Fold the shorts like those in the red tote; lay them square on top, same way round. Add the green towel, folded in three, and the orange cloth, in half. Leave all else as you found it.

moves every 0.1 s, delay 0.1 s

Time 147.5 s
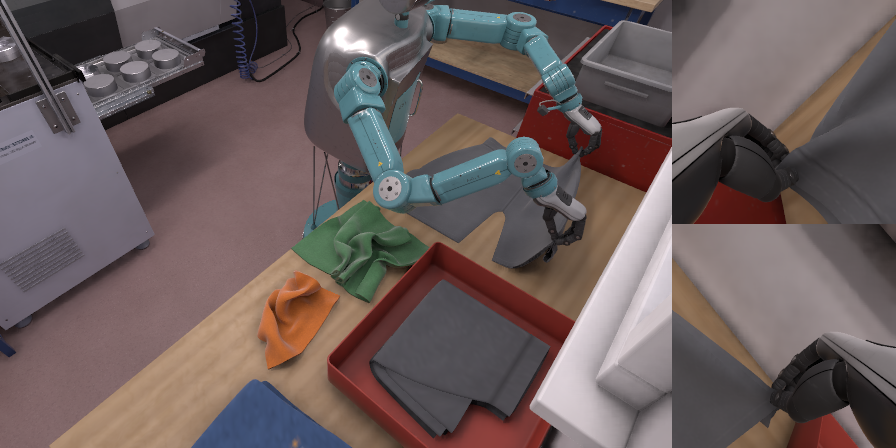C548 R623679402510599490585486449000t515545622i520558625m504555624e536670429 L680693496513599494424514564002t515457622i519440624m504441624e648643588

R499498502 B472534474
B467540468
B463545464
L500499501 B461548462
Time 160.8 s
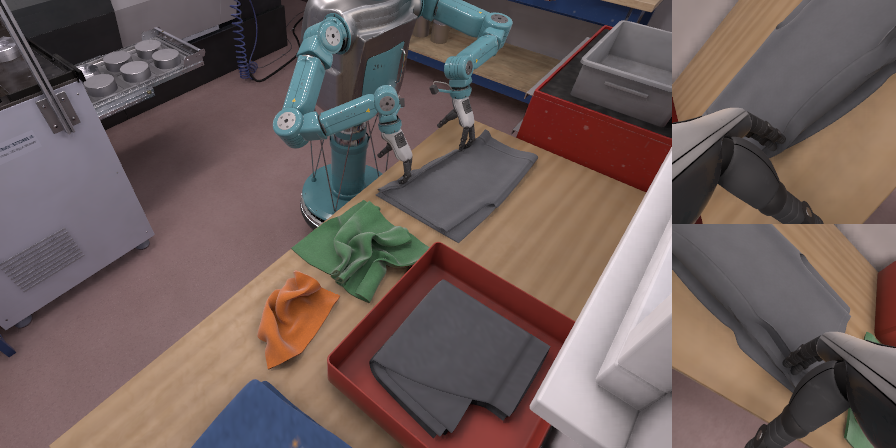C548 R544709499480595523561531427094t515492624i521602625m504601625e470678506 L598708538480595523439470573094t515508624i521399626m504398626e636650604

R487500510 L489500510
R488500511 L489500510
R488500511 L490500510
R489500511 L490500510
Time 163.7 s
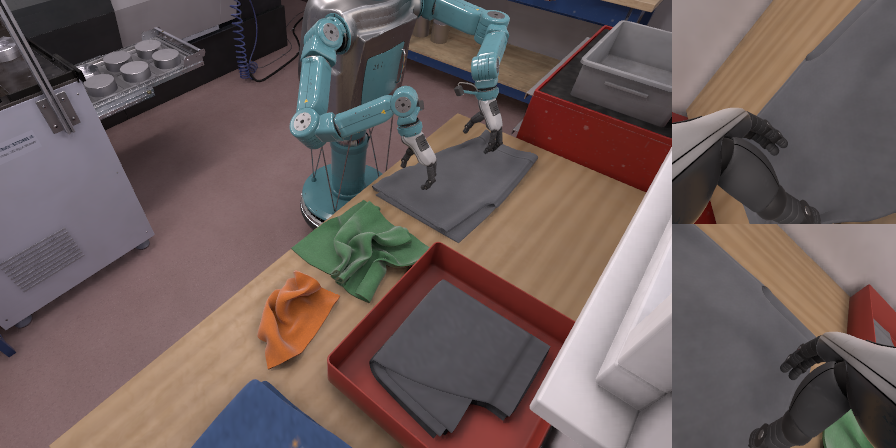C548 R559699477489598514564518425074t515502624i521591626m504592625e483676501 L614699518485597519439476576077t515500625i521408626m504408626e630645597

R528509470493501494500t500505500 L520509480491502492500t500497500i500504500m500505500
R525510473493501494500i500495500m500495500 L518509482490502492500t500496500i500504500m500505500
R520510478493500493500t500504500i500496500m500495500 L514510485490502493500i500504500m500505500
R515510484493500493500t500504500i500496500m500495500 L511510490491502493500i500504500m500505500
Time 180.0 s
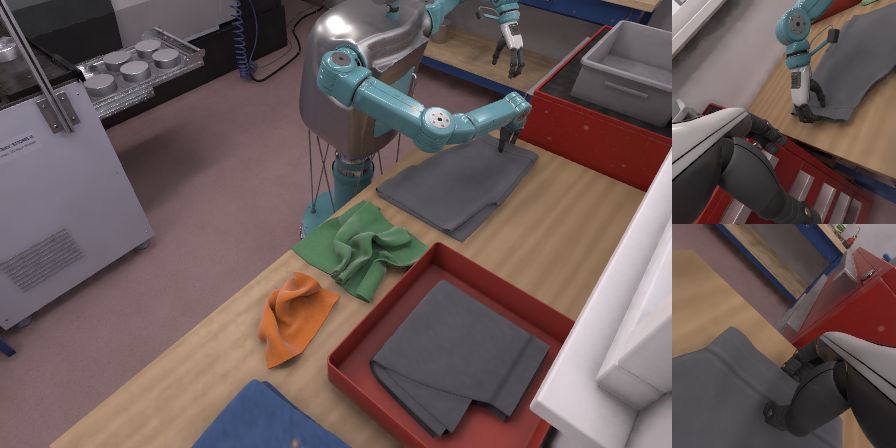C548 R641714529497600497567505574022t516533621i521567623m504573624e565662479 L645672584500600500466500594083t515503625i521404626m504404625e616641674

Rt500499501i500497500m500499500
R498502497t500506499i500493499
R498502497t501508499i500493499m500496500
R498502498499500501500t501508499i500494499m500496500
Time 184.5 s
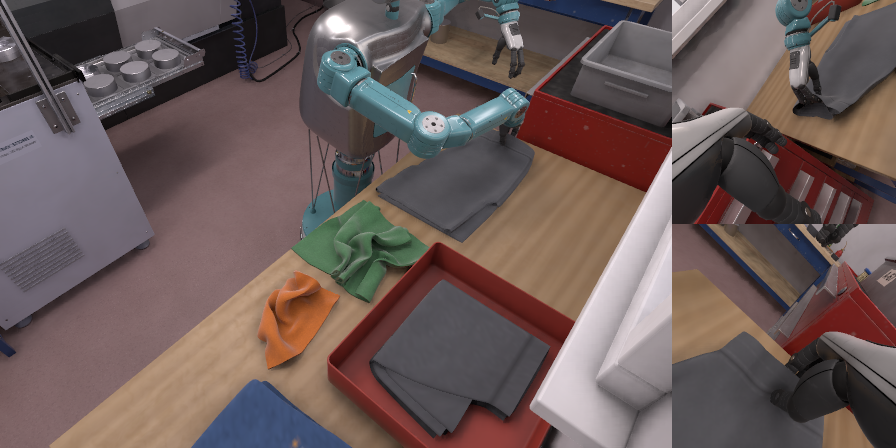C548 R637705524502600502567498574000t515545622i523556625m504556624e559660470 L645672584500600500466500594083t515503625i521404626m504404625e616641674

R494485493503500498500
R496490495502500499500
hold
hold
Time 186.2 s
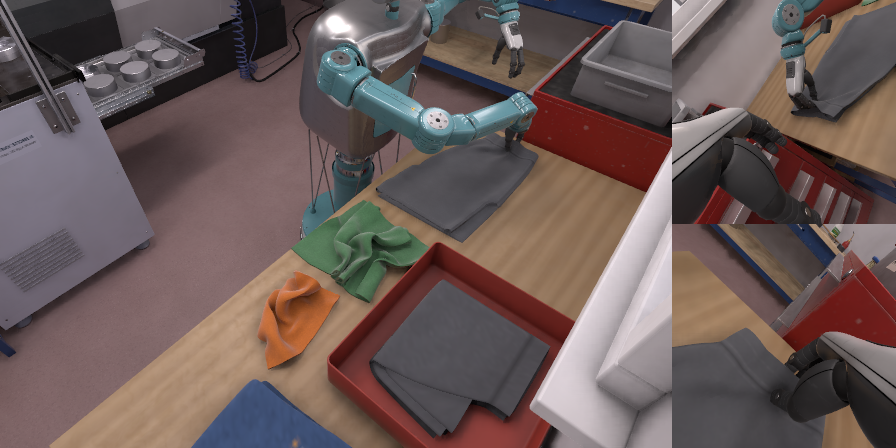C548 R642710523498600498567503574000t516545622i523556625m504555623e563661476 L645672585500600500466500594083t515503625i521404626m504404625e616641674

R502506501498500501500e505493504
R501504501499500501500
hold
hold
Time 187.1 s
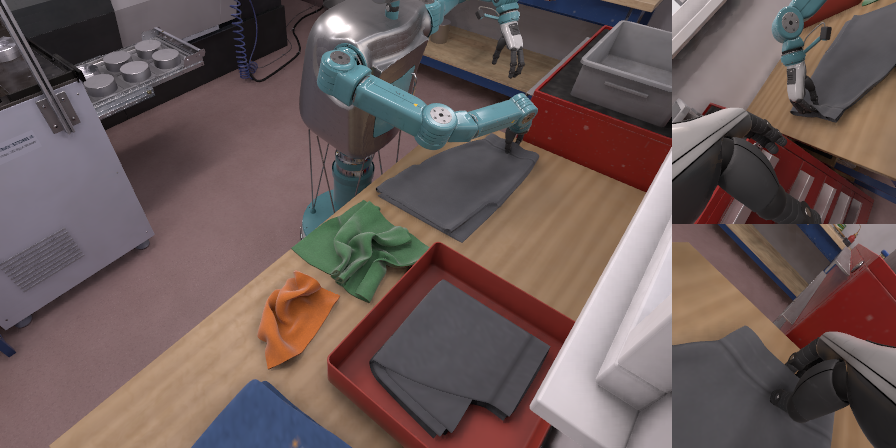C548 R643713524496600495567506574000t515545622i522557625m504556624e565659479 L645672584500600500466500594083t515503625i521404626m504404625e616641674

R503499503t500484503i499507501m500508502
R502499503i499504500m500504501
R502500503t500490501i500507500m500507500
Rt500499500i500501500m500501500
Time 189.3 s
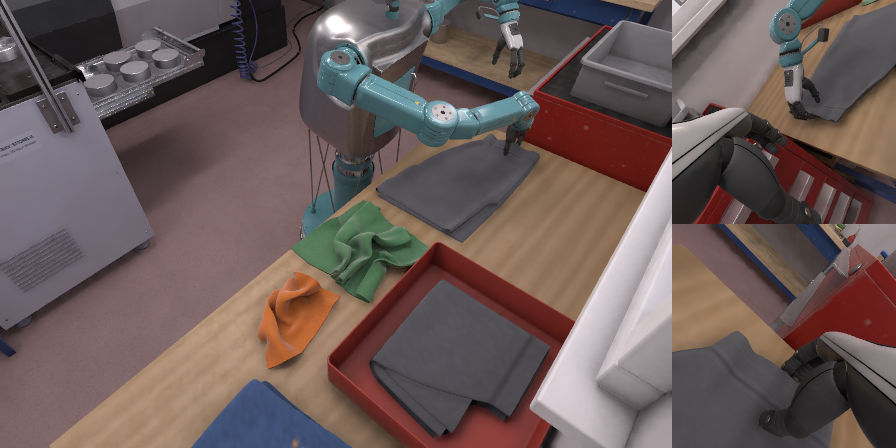C548 R645712526496600496567506574038t515520625i521573626m504574626e567659481 L645672584500600500466500594083t515503625i521404626m504404625e616641674

Rt500494500i500506500m500506500
R499498501t501499500i500501500m500501500
Rt501494500i500506500m500506500
R499498501t500499500i500501500m500501500
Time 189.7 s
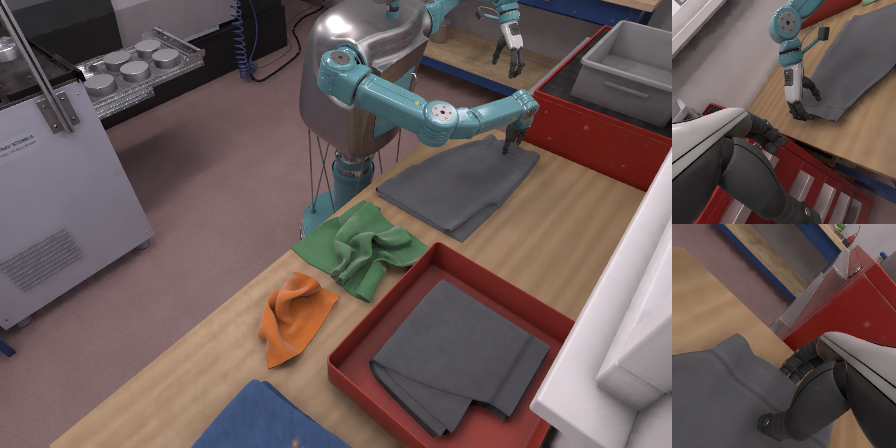C548 R644711526496600496567506574046t515516625i521578626m504578626e567658481 L645672584500600500466500594083t515503625i521404626m504404625e616641674

R498498500t500493500i500506500m500506500
R497498500501500499500t500498500i500501500m500501500
R497498500t500493500i500506500m500506500
R496498501502500499500t500498500i500502500m500502500
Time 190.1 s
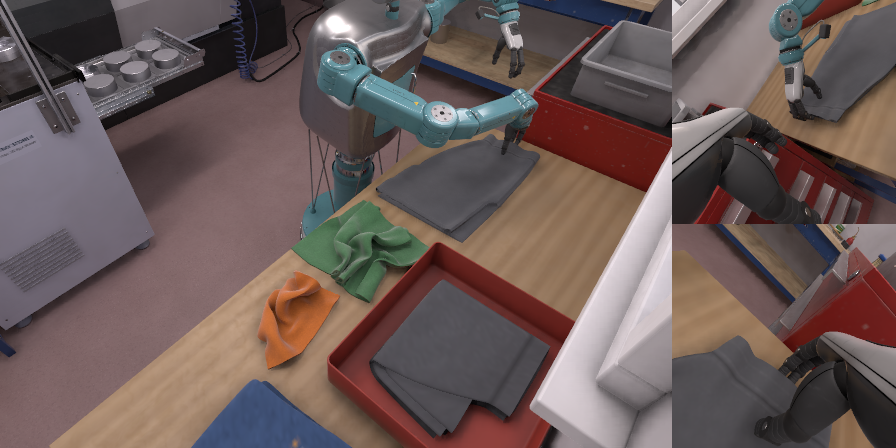C548 R644710526497600496567505574055t515512625i521582626m504582626e566658480 L645672584500600500466500594083t515503625i521404626m504404625e616641674

R496498500502500499500t500493500i500507500m500507500
R496499499502500499500t500497500i500503500m500503500
R496499499501500499500t500492500i500508500m500508500
R497500499501500499500t500497500i500503500m500503500
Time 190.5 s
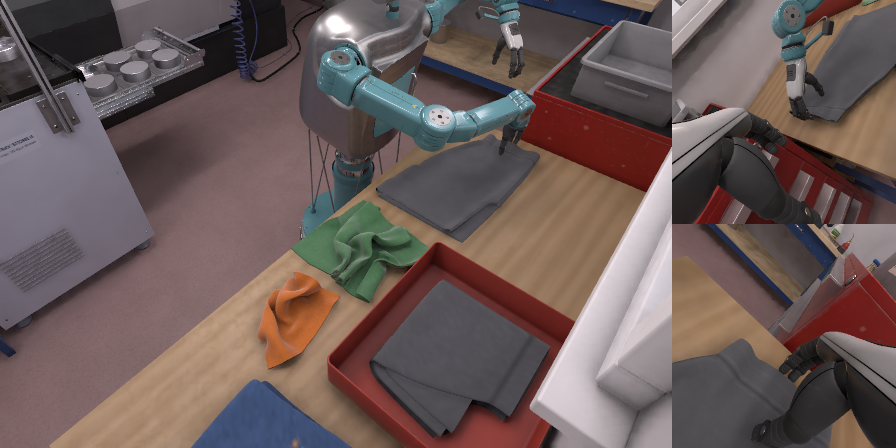C548 R642709526499600499567502574067t515506625i521588626m504588626e564659477 L645672584500600500466500594083t515503625i521404626m504404625e616641674

R498500498501500499500t500493499i500507499m500507499
R498500498
R498501498t500494500i500505500m500505500
hold
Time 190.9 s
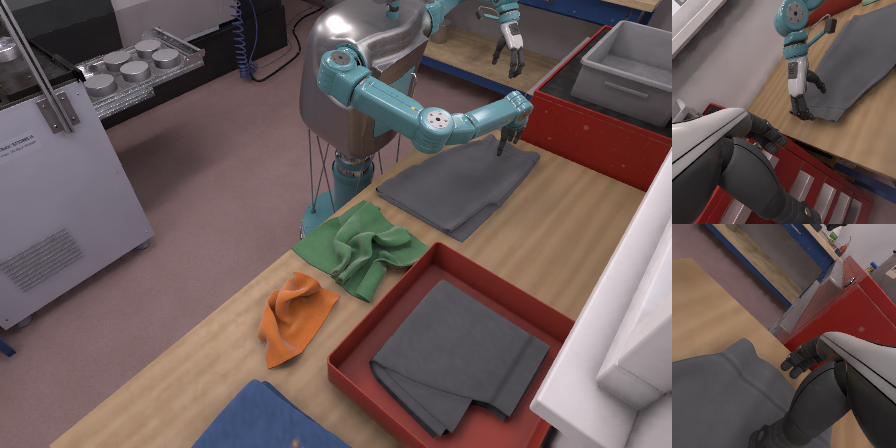C548 R641709526500600500567500574080t515499624i521595625m504595625e563660475 L645672584500600500466500594083t515503625i521404626m504404625e616641674

R499501499
hold
hold
hold
R500502503
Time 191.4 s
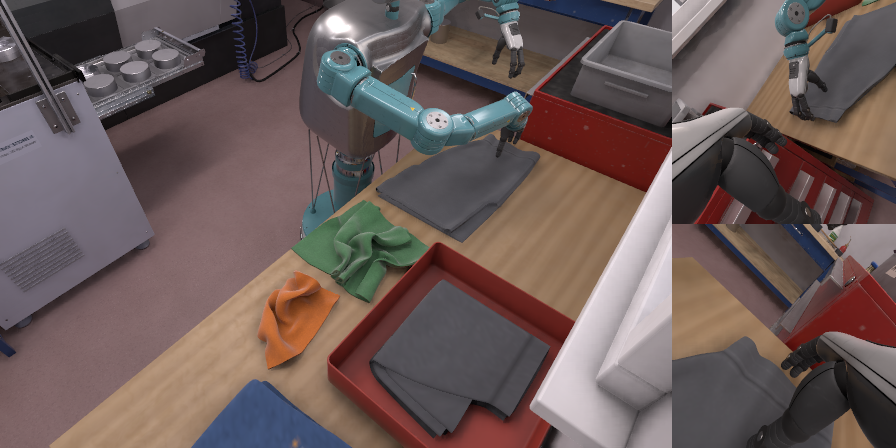C548 R641710525500600500567500574085t515496625i521597626m504597626e562660475 L645672584500600500466500594083t515503625i521404626m504404625e616641674

R500504505
R500506505
R500506504
R500506502
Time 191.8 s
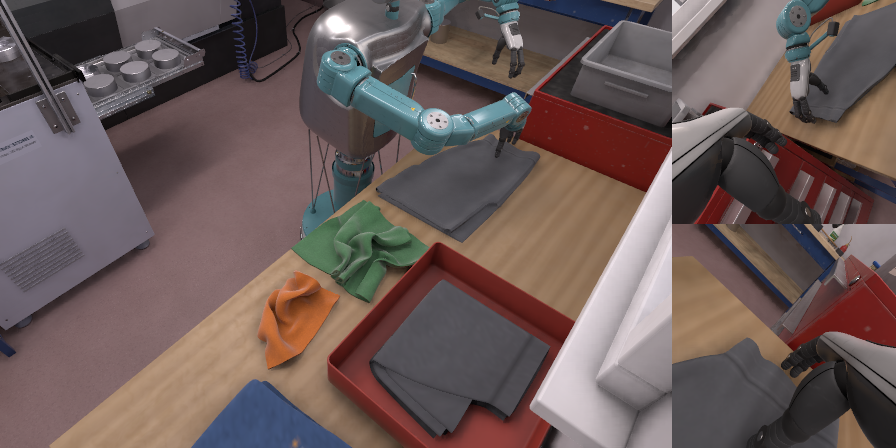C548 R641712527500600500567501574085t515496625i521597626m504597626e563661475 L645672584500600500466500594083t515503625i521404626m504404625e616641674

R500505501
R500506500
R500506499
hold
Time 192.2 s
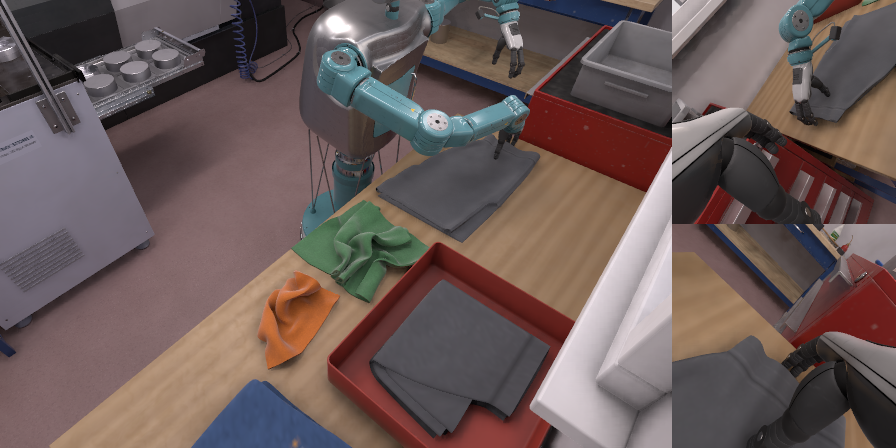C548 R641714527500600500567500574086t515496625i521597626m504597626e563662476 L645672584500600500466500594083t515503625i521404626m504404625e616641674

hold
R499503498
R498503497501500499500t500506501i500496501m500498500
R497503496t500501500i500499500
R497503496t500503500i500497500m500496500
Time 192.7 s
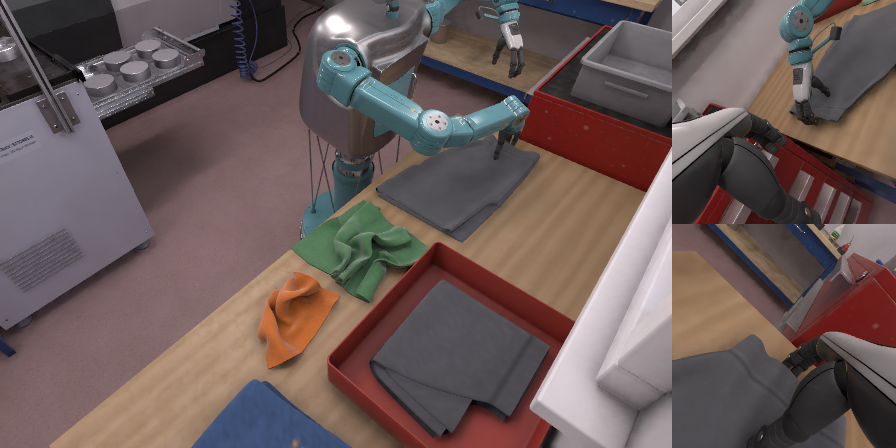C548 R640714527500600500567500574084t515497625i521596626m504597626e562662476 L645672585500600500466500594083t515503625i521404626m504404625e616641674

R498503497m500496499
R498504496t500502499i500497499m500496499
R497504496t501502500i500497500m500495500
R497503496t500503500i500497500m500495501
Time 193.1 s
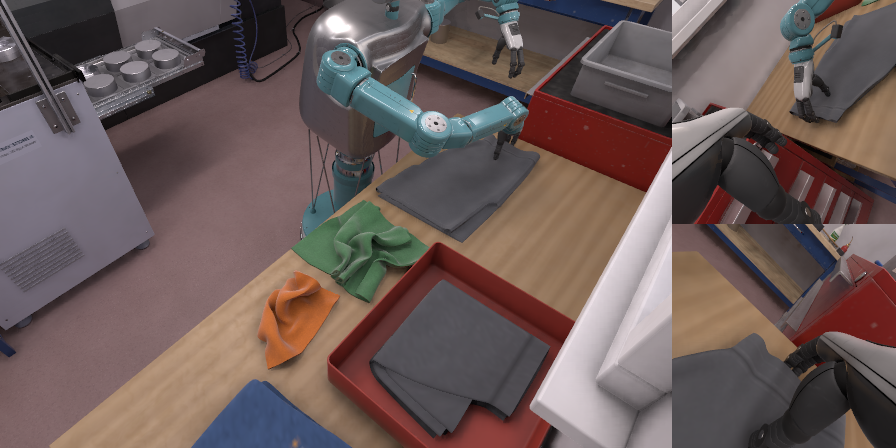C548 R640714526500600500567500574076t515501625i521593626m504592625e562662475 L645672585500600500466500594083t515503625i521404626m504404625e616641674

R497503496t500504500i500495500
R497504496m500495500
R497504497t500503500i500496500
R498504497t500504500i500495500m500495500
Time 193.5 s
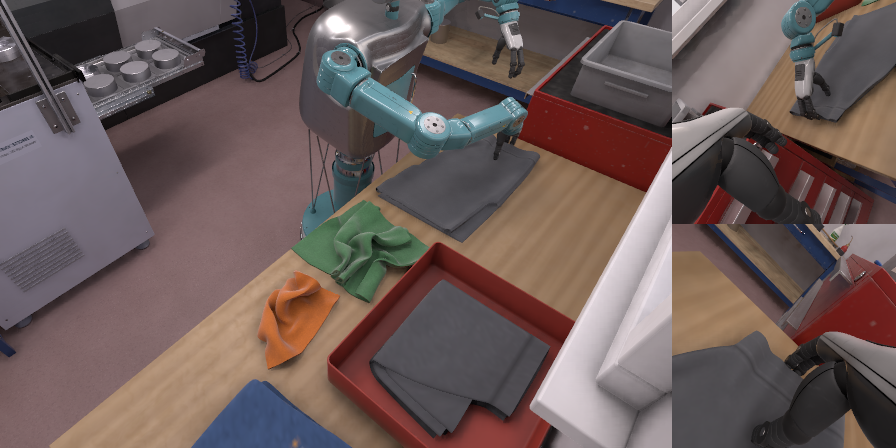C548 R639714525500600500567500574066t515506625i521588625m504587626e561663473 L645672585500600500466500594083t515503625i521404626m504404625e616641674

R498504496t501504500i500495500
R497504496t501504500i500495500m500496500
R497504496t500504500i500496500
R497504496t500504500i500495500m500495500
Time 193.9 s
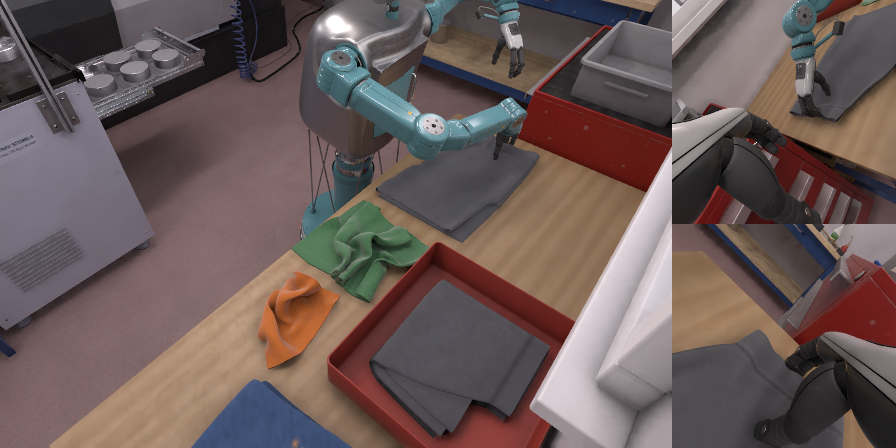C548 R638714524500600500567500574057t515510624i521583625m504582626e560663472 L645672585500600500466500594083t515503625i521404626m504404625e616641674

R497504497t500504500
R497504497t501507499i500495499m500497499
R497504496t502519497i500488498m500493498
R497504496t503530493i499481496m500489497
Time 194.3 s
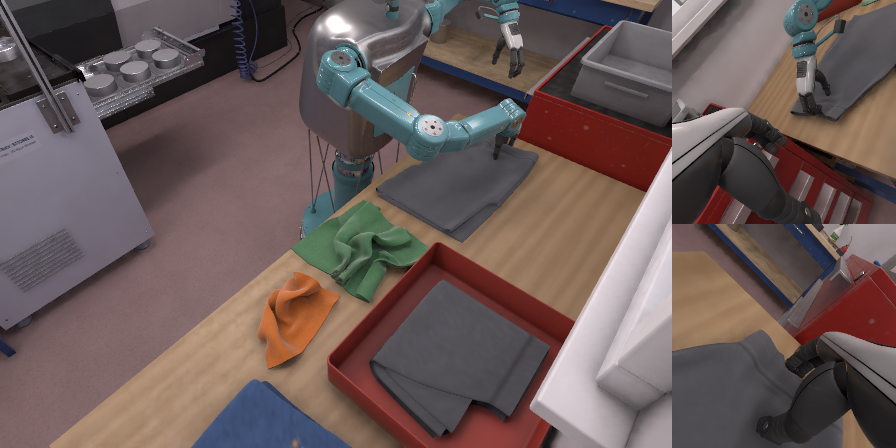C548 R637714523500600500567500574048t514515624i521578625m504578626e559663471 L645672585500600500466500594083t515503625i521404626m504404625e616641674

R497503497t503529493i499482496m500489498e497499495
R498503498t502522494i500486497m500490498
Rt501508499i500494500m500494500
Rt500499502i500499501m500497501
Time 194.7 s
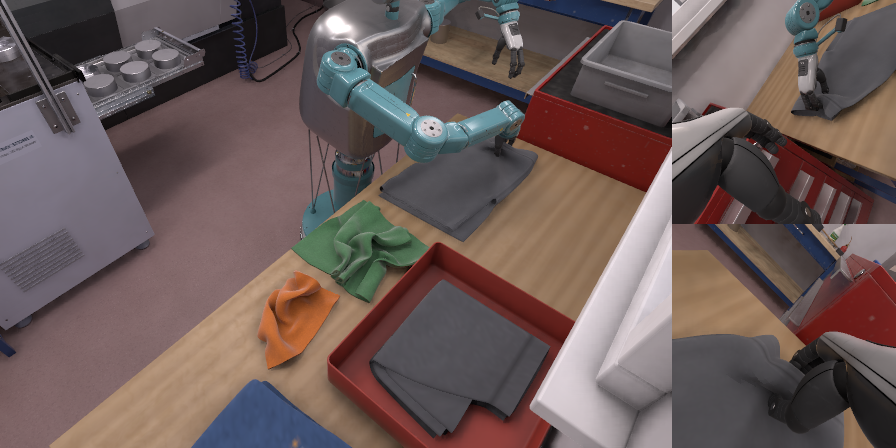C548 R636714522500600500567500574009t517539619i520560622m504567623e558662470 L645672584500600500466500594083t515503625i521404626m504404625e616641674

Rt499496502i500500501
Rt499496502m500499501
Rt499495502i501501501
Rt499494502m500499501
Ri500501501
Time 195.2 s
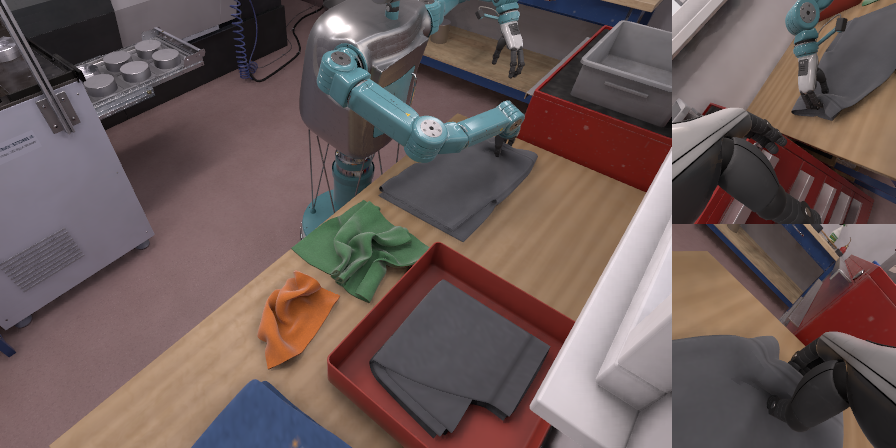C548 R636714522501600500567499574011t516537622i521562624m504563624e558662470 L645672585500600500466500594083t515503625i521404626m504404625e616641674

Rt499494502i500501501
hold
Ri500501500m500501500
R499503498t499493501i500503500m500503500
Rt499490501i500506500m500506500
Rt499490502
Rt500490502i500504500
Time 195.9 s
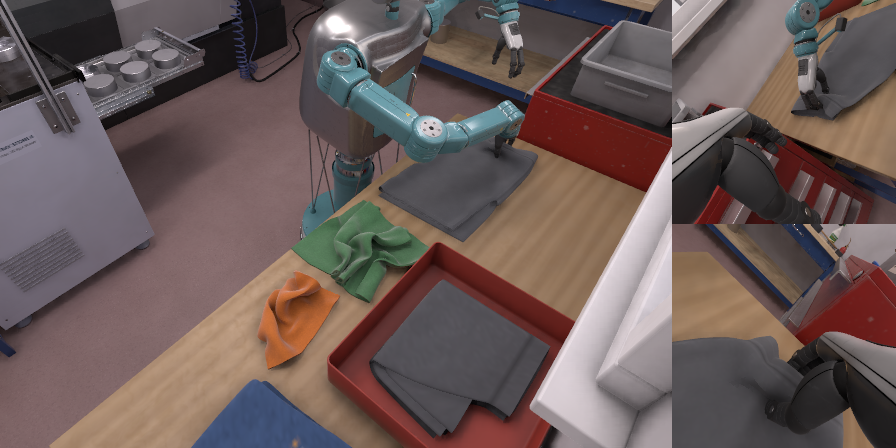C548 R636714522501600500567499574021t515531623i521567625m504567625e558662470 L645672585500600500466500594083t515503625i521404626m504404625e616641674

Rt500493502i500501500
Rt500499501i500498500
Rt501505499i500494499m500498499
Rt501511497i500491498m500496499
Rt501511497i500492498m500495499
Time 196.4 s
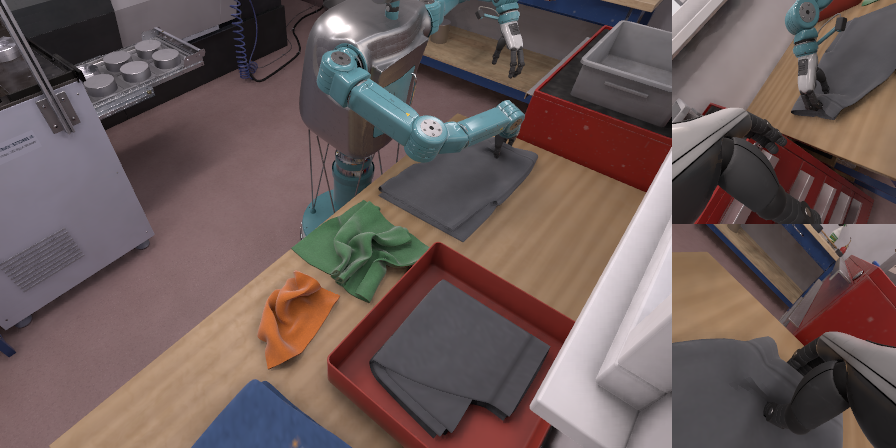C548 R636714522501600500567499574023t515530623i521567625m504569625e558662470 L645672585500600500466500594083t515503625i521404626m504404625e616641674

R499503499t502517494i499489496m500493498
Rt502519493i499488496m500493498
Rt502518493i499489496m500493498
Ri500489496
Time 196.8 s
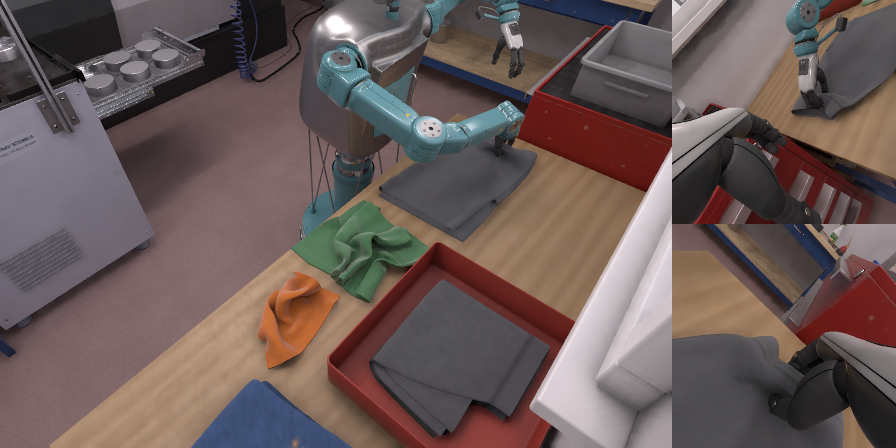C548 R636714521500600500567500574006t516540620i520559623m504563623e558663469 L645672584500600500466500594083t515503625i521404626m504404625e616641674

R499502499t502517493i500487496m501494499
Rt502517493
Rt502518492i500486495m501494498
Rt502519492i500485495m500493498
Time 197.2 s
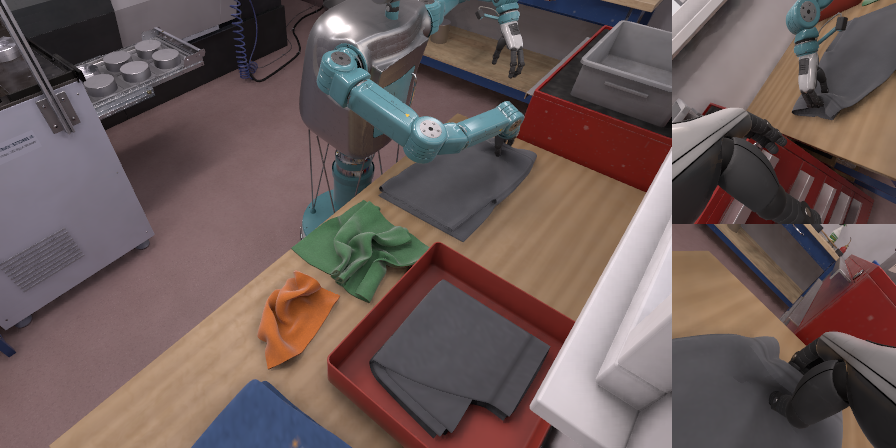C548 R635714521501600500567499574002t517542621i521559624m505560623e557663469 L645672585500600500466500594083t515503625i521404626m504404625e616641674

hold
R499503499i499484494
Rt501520491i498483494m500493498
hold
Rm500492497
Rt502522490i499482493
Rm501492497
R499503499
R498500499
R498497498m500491496
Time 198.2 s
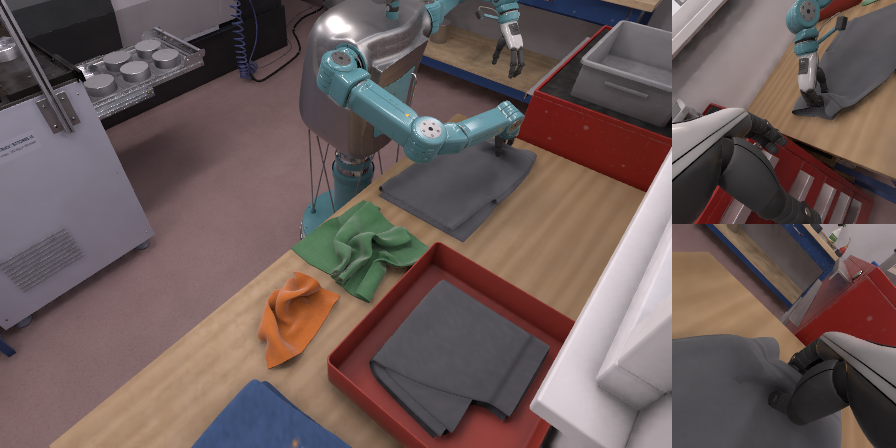C548 R636714521501600501567499574001t517542622i521559625m504558624e557662469 L645672585500600500466500594083t515503625i521404626m504404625e616641674

R498494498t502523489
R499492498i499482492
R499490498501500499500
R498489497502500499500
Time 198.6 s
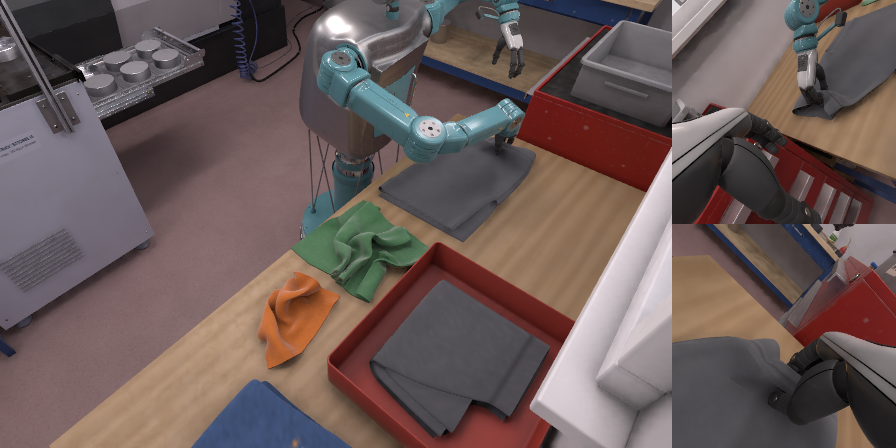C548 R635711521501600500567500574001t517542622i521558625m504558624e557661468 L645672584500600500466500594083t515503625i521404626m504404625e616641674

R496488496502500499500
R496487495502500498500
R495486495502500498500
R495485494502500499500
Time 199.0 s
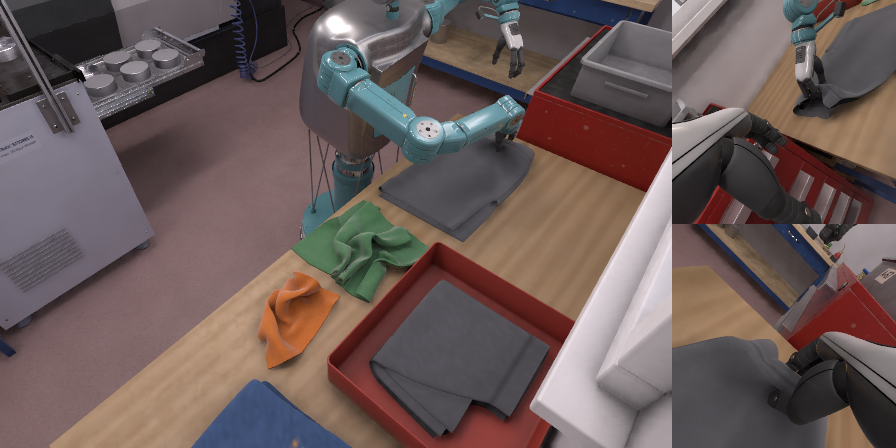C548 R634707519503600503567496574001t517542622i523558625m504558624e555660465 L645672584500600500466500594083t515503625i521404626m504404625e616641674

R494485493502500499500
R494486493502500499500
R496491496
hold
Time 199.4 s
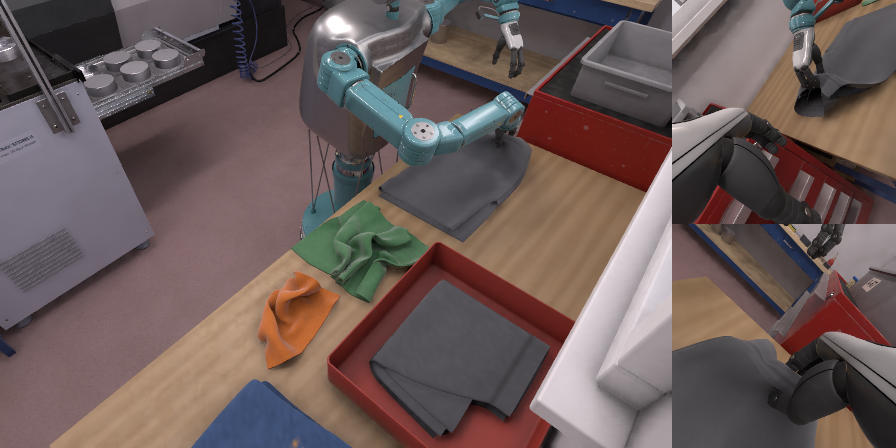C548 R631700517505600506567493574001t517542622i523558625m504558624e552659461 L645672584500600500466500594083t515503625i521404626m504404625e616641674

R500500500500500500500
hold
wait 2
R495491495501500499500
R490483489502500497500
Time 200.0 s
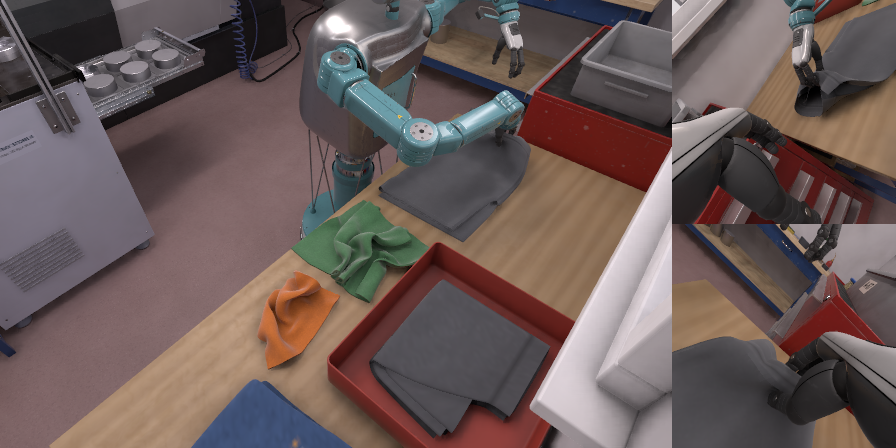C548 R631700516505600506567492574001t517542622i523558625m504558624e551658461 L645672584500600500466500594083t515503625i521404626m504404625e616641674

R487479485503500497500e482492483
R486480485504500497500
R487481485504500497500
R487483485504500498500
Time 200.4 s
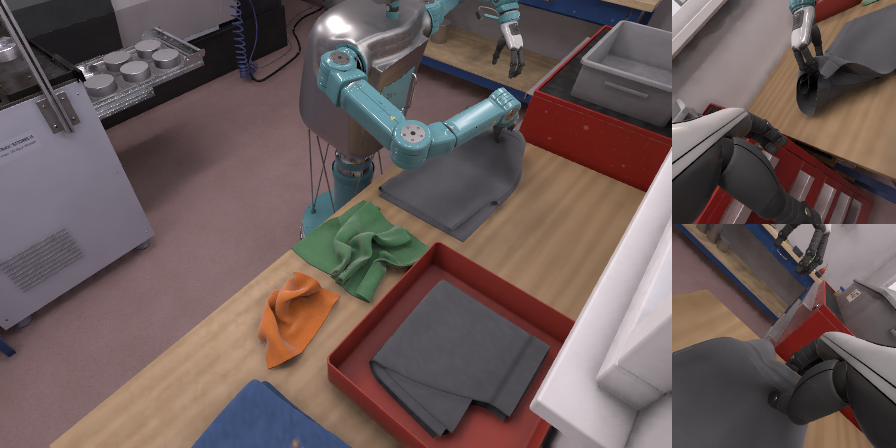C548 R626692511509599510566486574001t517542622i523558625m504558624e544656455 L645672584500600500466500594083t515503625i521404626m504404625e616641674

R486484484503500498500
R486485484503500498500
R485487484503500497500
R485489483503500497500
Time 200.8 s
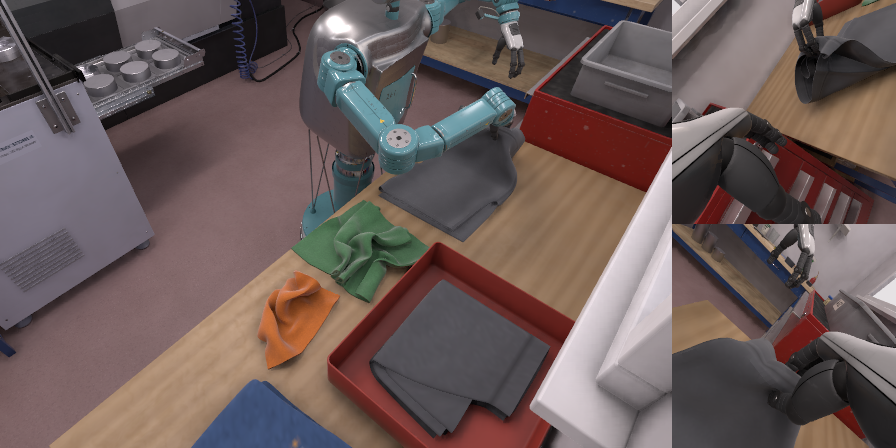C548 R620685505513598515566480573001t517542622i523558625m504558624e536656450 L645672584500600500466500594083t515503625i521404626m504404625e616641674

R485491483503500498500
R485491483503500498500
R485492483503500498500
R484492482503500498500
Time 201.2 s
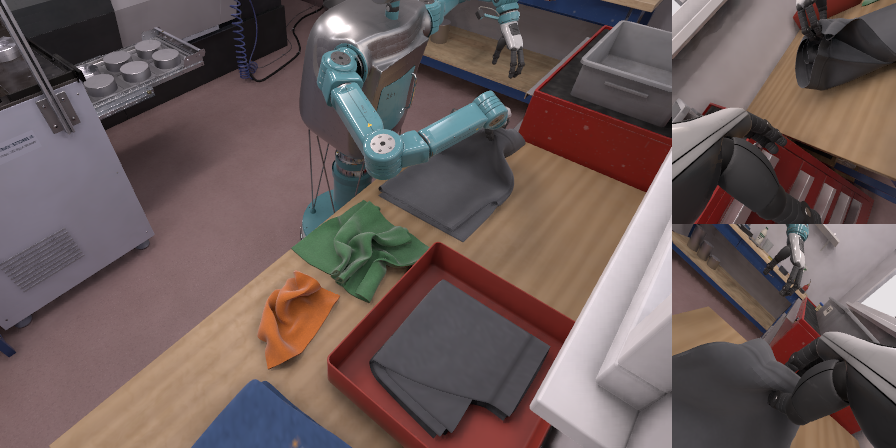C548 R614681498517597519565475572001t517542622i523558625m504558624e527656446 L645672584500600500466500594083t515503625i521404626m504404625e616641674

R483492481503500498500e477500493
R483493481503500498500e476499493
R483495482503500498500e476500494
R484496481503500497500e477501496
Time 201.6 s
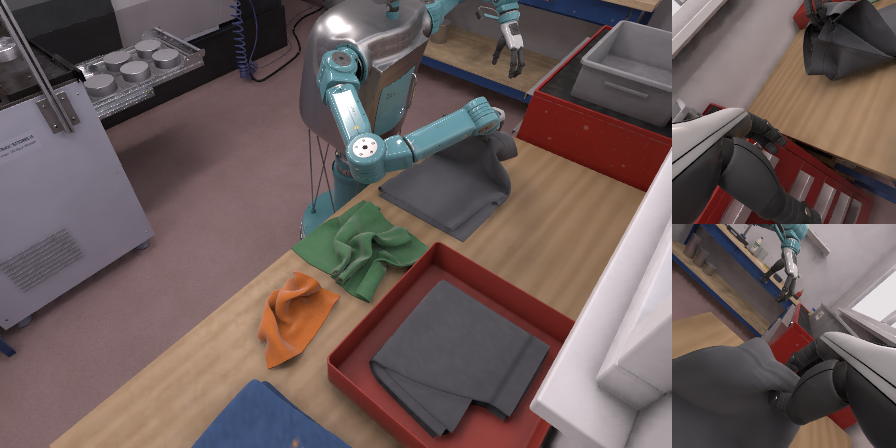C548 R607677491521595523564469570001t517542622i523558625m504558625e517657443 L645672584500600500466500594083t515503625i521404626m504404625e616641674

R484496481503499497500
R484498482503499498500
R484500482503500498500
R484502482503500498500
